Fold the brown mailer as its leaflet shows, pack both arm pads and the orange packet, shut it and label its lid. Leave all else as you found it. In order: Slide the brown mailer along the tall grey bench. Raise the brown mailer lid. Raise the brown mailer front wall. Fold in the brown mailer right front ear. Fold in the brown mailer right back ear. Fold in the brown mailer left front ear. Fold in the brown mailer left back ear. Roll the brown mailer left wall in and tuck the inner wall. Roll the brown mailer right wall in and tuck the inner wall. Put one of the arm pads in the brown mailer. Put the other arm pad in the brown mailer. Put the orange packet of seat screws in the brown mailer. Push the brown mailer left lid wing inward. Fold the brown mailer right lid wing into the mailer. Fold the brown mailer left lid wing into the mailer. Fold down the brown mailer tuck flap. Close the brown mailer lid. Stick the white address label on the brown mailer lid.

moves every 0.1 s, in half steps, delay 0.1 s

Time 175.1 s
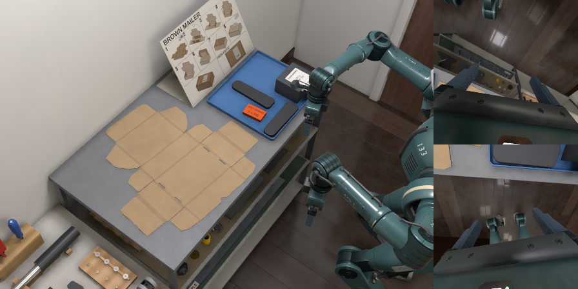C554 R589883551501600499536501593110e645838601 L576861454500600500464500407110e623808394

B510512498
B513515497
B517519496
B520522495
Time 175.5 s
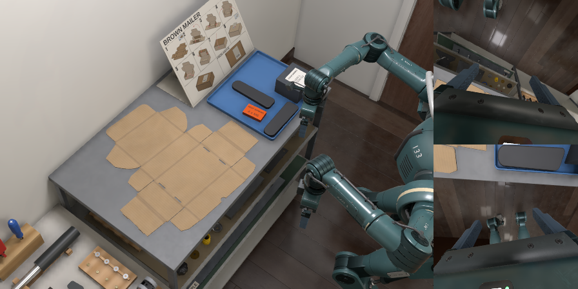C554 R584883549500600499537501593110e640838598 L571861452500600500463500407110e617808392

B522525495
B524527495
B527530494
B529533493
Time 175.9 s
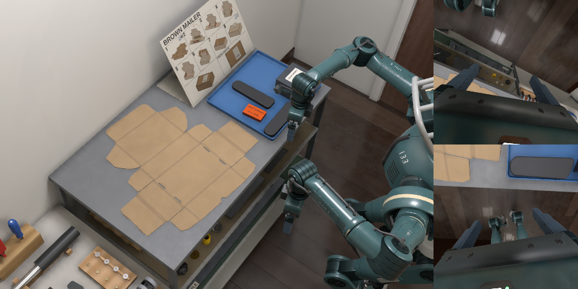C554 R573883545500600499538501593110e630838593 L558861448500600500462500407110e603808387

B531535493
B532536493
B533537493
B535539492
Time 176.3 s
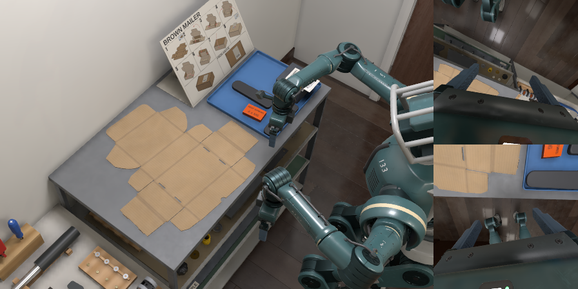C554 R557883538501600499540500592110e614838586 L540861442500600500460500408110e584808380

B536540492
B536541492
B536540492
B535540492
